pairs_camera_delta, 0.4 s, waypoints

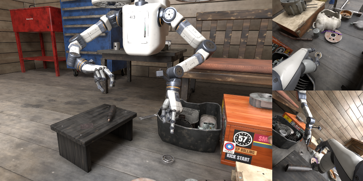R -135 -17 820, 41 91 -5, 80 -39 -47, 44, tips 15 17 125, 24 76 125, 6 76 125, -10 40 66, -22 39 59. L 112 131 781, -51 80 32, -45 -56 69, 0, tips 24 -69 107, 24 -127 113, 5 -40 64, -10 -38 58, -18 -29 67. Camera 497, 0 -96 -28

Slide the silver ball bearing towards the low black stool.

R: position x=+19 y=+55 z=+8 rotation rx=-5.0 ry=-21.0 rz=+18.5 thumb thumb_x=+0 thumb_y=+0 thumb_z=+0 index index_x=+0 index_y=+1 index_z=+0 middle middle_x=+0 middle_y=+1 middle_z=+0 ring ring_x=+0 ring_y=+0 ring_z=+0 little little_x=+0 little_y=+0 little_z=+0 | L: position x=-5 y=+63 z=+15 rotation rx=+13.8 ry=+0.9 rz=-11.8 grip=+1 thumb thumb_x=+0 thumb_y=+0 thumb_z=+0 index index_x=+0 index_y=+0 index_z=+0 middle middle_x=+0 middle_y=+0 middle_z=+0 ring ring_x=+0 ring_y=+0 ring_z=+0 little little_x=-1 little_y=-3 little_z=-7
